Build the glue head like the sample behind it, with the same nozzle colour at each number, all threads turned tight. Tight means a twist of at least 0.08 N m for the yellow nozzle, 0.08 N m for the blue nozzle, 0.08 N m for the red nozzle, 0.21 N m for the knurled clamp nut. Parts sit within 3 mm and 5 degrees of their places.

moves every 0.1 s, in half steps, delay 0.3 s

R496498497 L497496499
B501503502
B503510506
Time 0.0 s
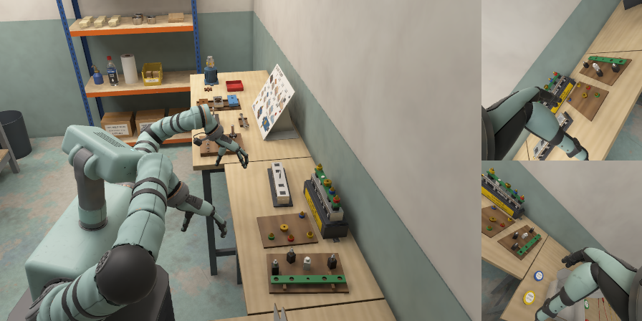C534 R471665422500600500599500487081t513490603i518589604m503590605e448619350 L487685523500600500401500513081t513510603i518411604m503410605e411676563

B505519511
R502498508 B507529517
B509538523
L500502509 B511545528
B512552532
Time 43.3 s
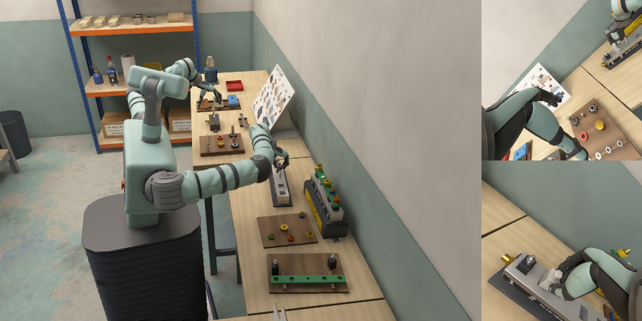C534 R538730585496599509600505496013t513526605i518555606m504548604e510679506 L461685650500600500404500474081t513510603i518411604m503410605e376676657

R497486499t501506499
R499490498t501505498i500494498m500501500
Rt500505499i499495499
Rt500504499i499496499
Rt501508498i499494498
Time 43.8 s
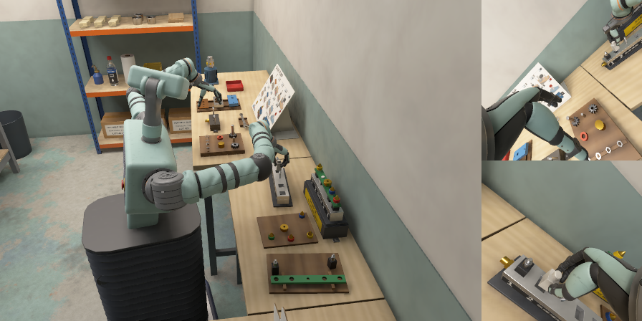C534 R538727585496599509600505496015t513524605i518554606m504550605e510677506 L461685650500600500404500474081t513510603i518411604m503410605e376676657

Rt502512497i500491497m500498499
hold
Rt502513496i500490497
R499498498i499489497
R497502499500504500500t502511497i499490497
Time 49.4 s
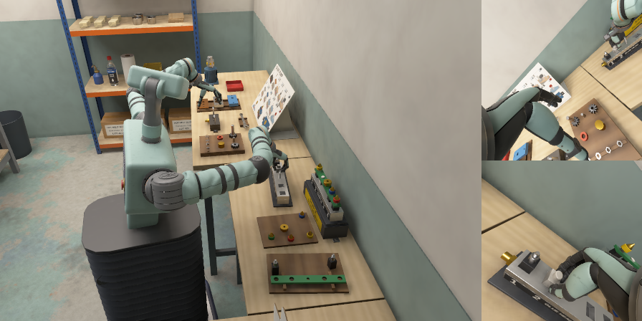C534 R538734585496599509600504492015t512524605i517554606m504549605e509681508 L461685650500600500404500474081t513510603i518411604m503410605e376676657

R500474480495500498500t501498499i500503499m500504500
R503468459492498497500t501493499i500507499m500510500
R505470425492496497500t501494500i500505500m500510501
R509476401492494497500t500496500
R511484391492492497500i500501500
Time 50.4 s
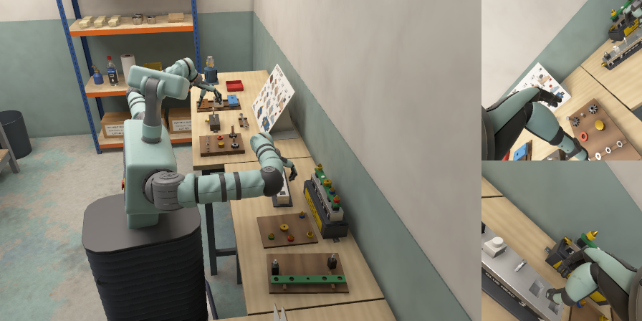C534 R541726555500600501600500499033t513517604i518562605m504562605e517674483 L461685650500600500404500474081t513510603i518411604m503410605e376676657

R518492388500492500500
R524492390498492501500
R528494394498492501500
R531494395500492500500
R537492395500492500500
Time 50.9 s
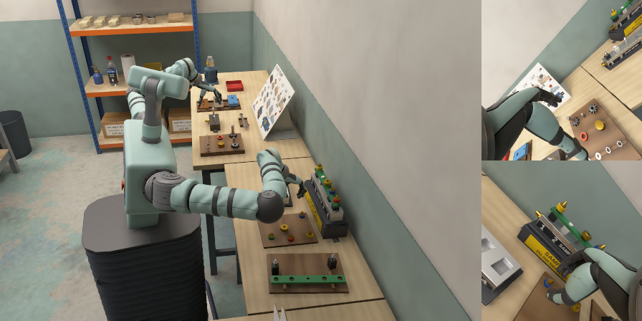C534 R545725525501600501600499507033t512517604i518562605m504562605e514673452 L461685650500600500404500474081t513510603i518411604m503410605e375676657

R539492398500492500500
R540492397500492500500
R543492398500492500500
R543494398500494500500
R541494399497492499500
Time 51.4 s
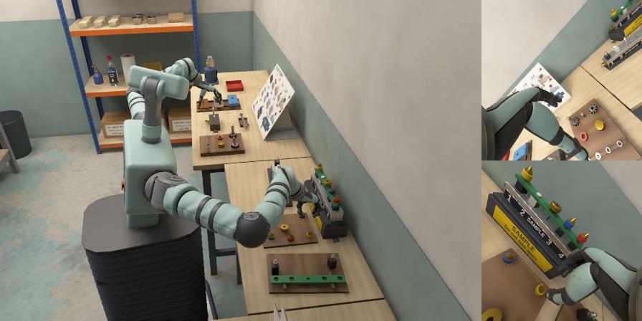C534 R555723497500600501599500515033t512517604i518562605m504562605e501671427 L461685650500600500404500474081t513510603i518411604m503410605e375676657

R541494399497492499500
R538496407500494500500e479488483
R531504424500494500500
R522510448499496498500
R510516473
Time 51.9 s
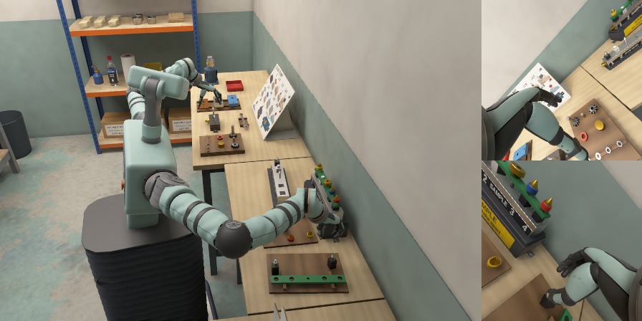C534 R567722469500600500598500522033t512517604i518562605m504562605e489668416 L461685650500600500404500474081t513510603i518411604m503410605e375676657

R501514493
R498508501
R496504502
hold
hold
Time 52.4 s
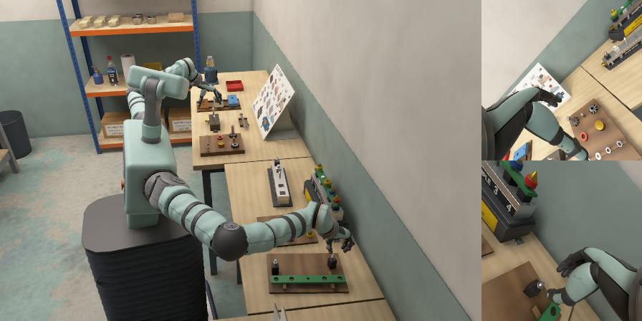C534 R571726460500600500597500524033t512517604i518562605m504562605e487668414 L462685650500600500404500474081t513510603i518411604m503410605e375676657

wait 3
R498498501
hold
R498496501
hold
hold
R495512498
R492526497
R492538497
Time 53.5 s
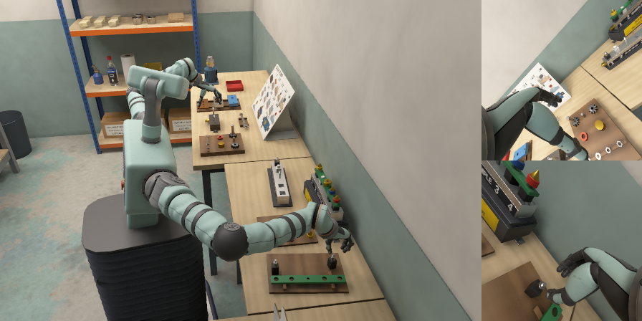C534 R571727460500600500597500524033t512517604i518562605m504562605e488669414 L461685650500600500404500474081t513510603i518411604m503410605e375676657

R495544498
R497538499
R497526499
R497514499
R497506499
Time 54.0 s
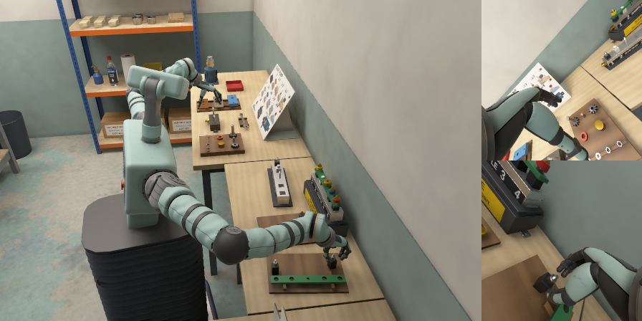C534 R570736460500600500597500524033t512517604i518562605m504562605e488671414 L461685650500600500404500474081t513510603i518411604m503410605e375676657

hold
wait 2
Rt500506500i500495500m500494500
Rt500510500i500489500m500490500
Rt500505499i500497499m500498499
Rt500501500i500499500m500499500
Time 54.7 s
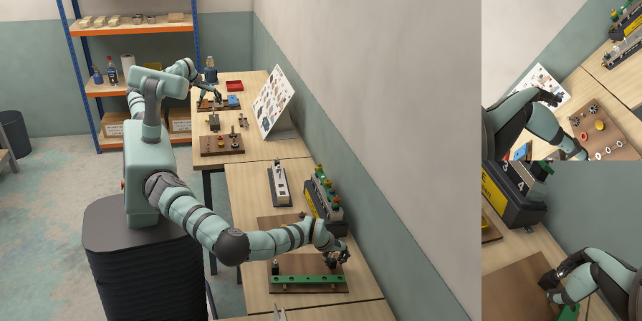C534 R570739460500600500597500524033t512517604i518562605m504562605e489673415 L461685650500600500404500474081t513510603i518411604m503410605e375676657

Ri500499500m500499500
Rt501508498i500493499m500496499
Rt502516496i500488497m500493498
Rt502521493i499486495m500493497
R494488507t502518493
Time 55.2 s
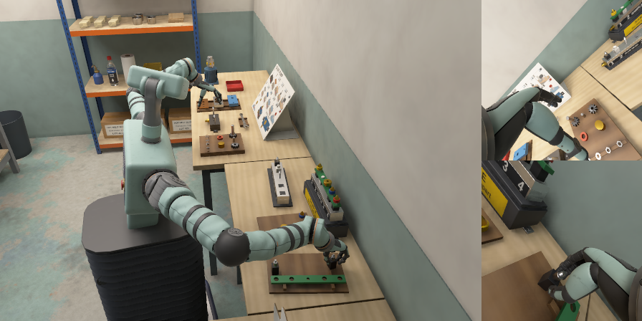C534 R570739460500600500597500524022t512522604i518557605m503556605e489673415 L461684650500600500404500474081t513510603i518411604m503410605e375676657

R487474519t503518494i499484495m500497499
R474466543500502500500m500498500
R460466571500504500500i499483494
R451472589500506500500
R449478594500508500500
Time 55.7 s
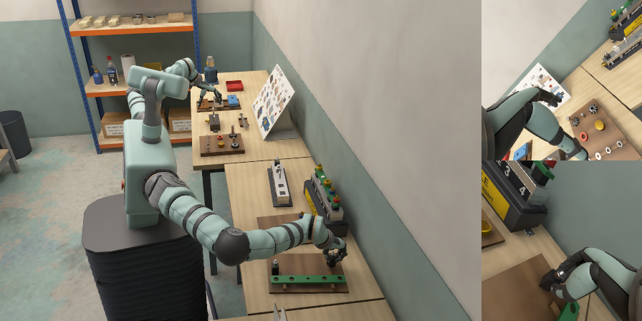C534 R569737462500600500597500524012t511527603i518556605m503548602e488672414 L462684650500600500404500474081t513510603i518411604m503410605e375676657

R449482594501508502500
R447484595501506502500t505516494i500483494e540504539
R450484596500506500500
R454484596502506499500
R458484599503508501500t504515495m500501500
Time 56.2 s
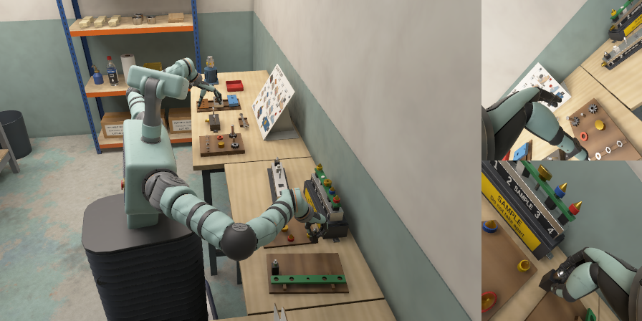C534 R557731485500600500598500518011t511527603i517555606m503547603e493673419 L461685650500600500404500474081t513510603i518411604m503410605e375676657

R463484601501508502500
R470484602501506502500
R476482604500506500500
R478482605500506500500
R482482603502506499500
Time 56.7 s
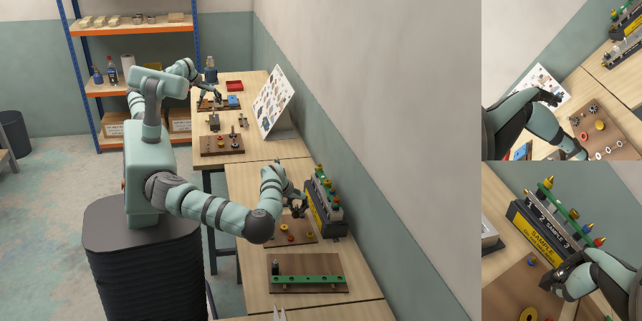C534 R545727513500600500599500512012t512527603i518555606m503548603e507675436 L461685650500600500404500473081t513510603i518411604m503410605e375676657

R484484602502508499500
R485486604500508500500
R487490594500506500500
R488496574502504499500t505516494m500499500
R492504545
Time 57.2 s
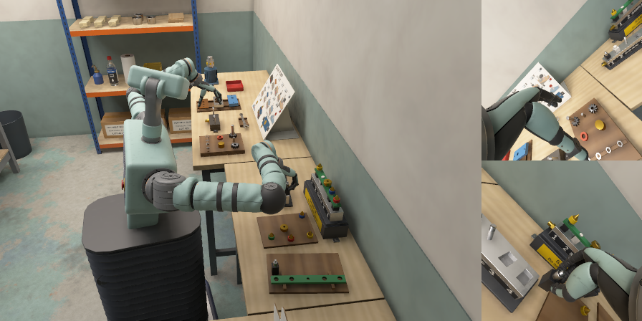C534 R540724542500600500600500505012t512527604i518555606m503548603e517674465 L461685650500600500404500473081t513510603i518411604m503410605e375676657

R497514517
R498514501
R498508496
R498502496
hold
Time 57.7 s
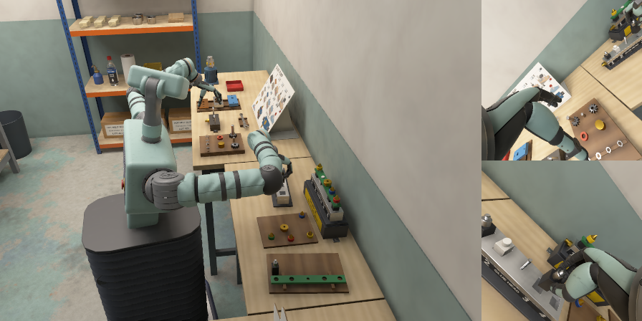C534 R538725560500600500600500502012t512527604i518555606m503547603e516674484 L461685650500600500404500474081t513510603i518411604m503410605e375676657

hold
hold
Rt504515495
hold
hold
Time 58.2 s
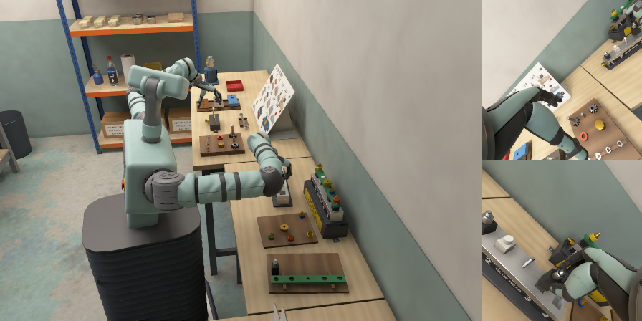C534 R538726560500600500600500502012t512527603i518555606m503547603e516675484 L461685650500600500404500474081t513510603i518411604m503410605e375676657

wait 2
R498496496t504514495i499484494
R499496494
hold
Rt504515495
Rt504516494i499483494
R497498499500502500500t504517494
R499502498500508500500
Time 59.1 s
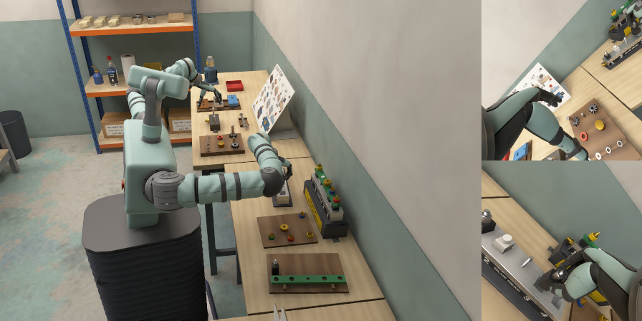C534 R538726559500600500600500502012t513526604i518555605m503547603e516675483 L461685650500600500404500474081t513510603i518411604m503410605e375676657

R502506495500514500500
R500506496
R498504496
R498502496
R499500498
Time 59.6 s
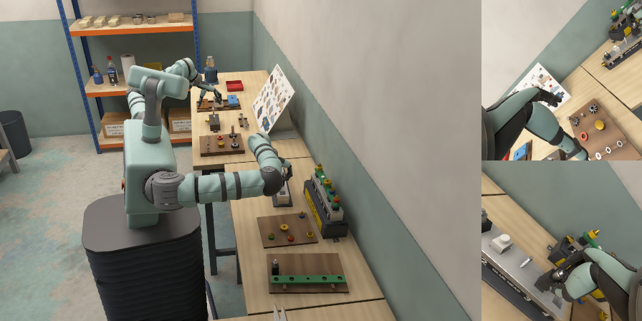C534 R538727559500600500600500496012t513526604i518555605m503547603e516675485 L461685650500600500404500474081t513510603i518411604m503410605e375676657

hold
R497498499
hold
hold
R498496496
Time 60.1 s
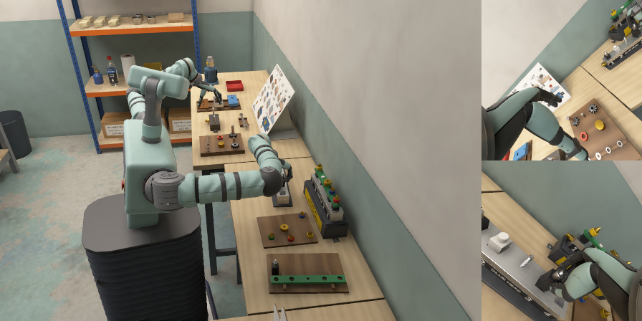C534 R538729559500600500600500495012t513526604i518555605m503547603e516676485 L461685650500600500404500474081t513510603i518411604m503410605e375676657

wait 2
R497498499
R497500499
R496502497
R498502496
R499504498
R499504498
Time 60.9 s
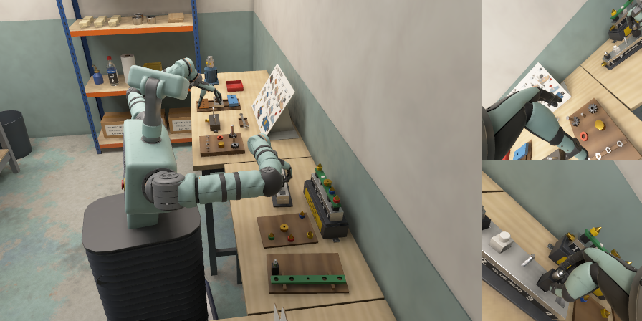C534 R538729559500600500600500495012t513526604i518555605m503547603e516676485 L461685650500600500404500474081t513510603i518411604m503410605e375676657

R498504496
R498506496t503516495
R499508498
R499508498
R499506498
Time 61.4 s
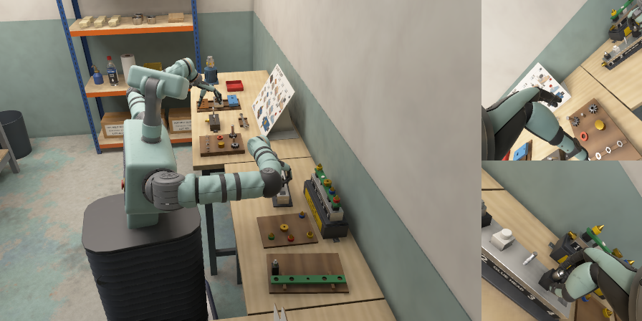C534 R538731559500600500600500495012t513526604i518555605m503547603e516677485 L461685650500600500404500474081t513510603i518411604m503410605e375676657

hold
hold
Rt503516495i499485495
Rt502515495i499486495
Rt501507498i500493498
R500498496t501500500i501500500
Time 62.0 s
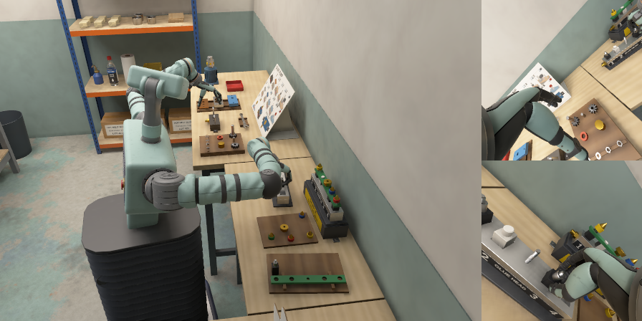C534 R538733559500600500600500495013t513525604i518554605m503547603e516679485 L461685650500600500404500474081t513510603i518411604m503410605e375676657

R500496496t500499500i500501500m500501500
R499494498t500499500i500502500m500502500
R498484490500498500500t500499500i499502500m500503500
R495472476t500497500i500503500m500504500
R491468447500484500500t500493500i500506500m500511502
R485472416500464500500t500494500i500505500m500511502
R483478398500454500500
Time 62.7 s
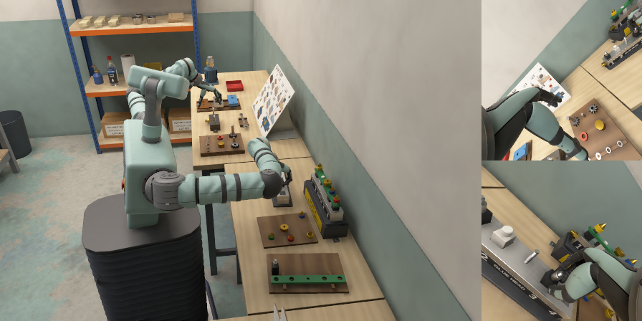C534 R538732558500600500600500496017t513523604i518556605m503549603e516678484 L462685650500600500404500474081t513510603i518411604m503410605e376676657

R484484390500450500500m500504501
R484490390500448500500m500502501
R482492391500448500500
R482490391500448500500m500501500
R482492389499448503500
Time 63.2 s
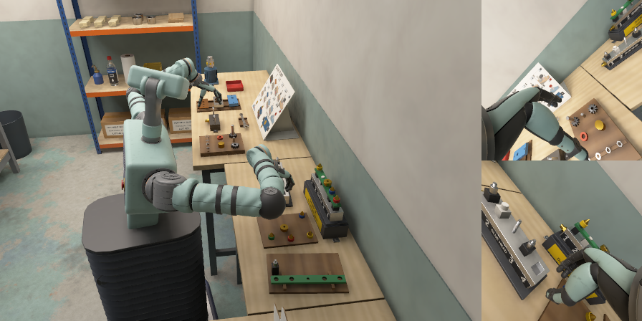C534 R535726537501600500596499527032t513517604i518562605m503561605e515676455 L461685650500600500404500474081t513510603i518411604m503410605e375676657

R482494389499448503500
R482492391500448500500
R484492390500448500500
R484490390500450500500
R484490390500450500500
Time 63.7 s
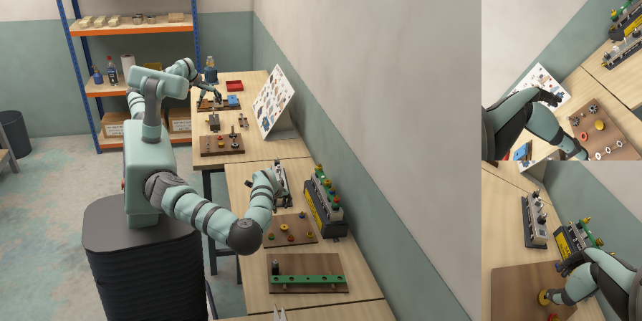C534 R530724507500600500572500570033t513516604i518562605m503562605e494671419 L461685650500600500404500474081t513510603i518411604m503410605e375676657

R487492391498450501500
R487492391500448500500
R485492392501448502500
R486496403501456502500
R487504424500466500500
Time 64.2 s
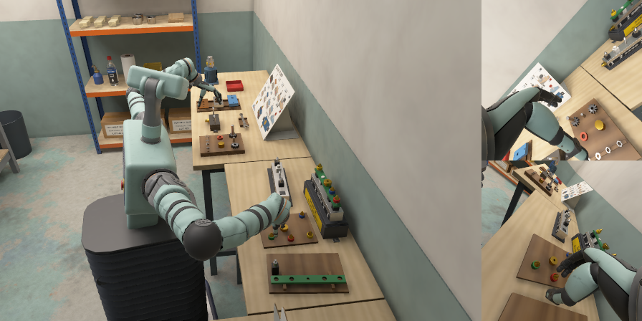C534 R526723477500600499531501595033t513516604i518562605m503562605e470658407 L461684650500600500404500474081t513510603i518411604m503410605e376676657

R491512451500480500500
R496518478
R499514494498498501500
R497508499
hold
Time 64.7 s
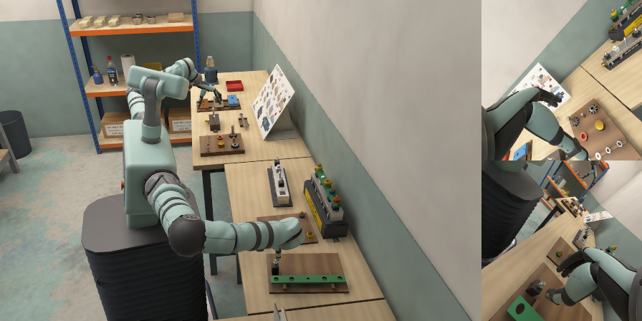C534 R522724455500600501496499600033t513516604i518562605m503562605e464653406 L461684650500600500404500474081t513510603i518411604m503410605e376676657

hold
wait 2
R500498500
hold
R498498501
hold
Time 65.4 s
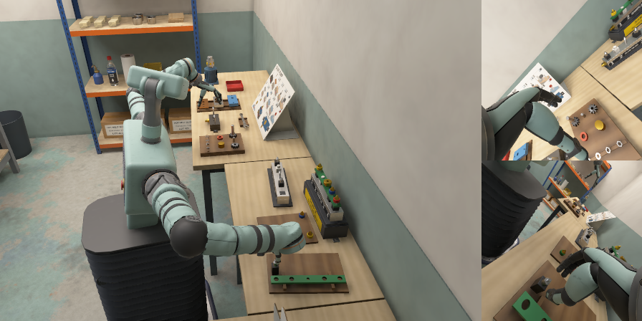C534 R522726455500600500495500600033t513516604i518562605m503562605e465654405 L461684650500600500404500474081t513510603i518411604m503410605e376676657

hold
R498500501
R500510504
R502524508
R502538508
R501546506
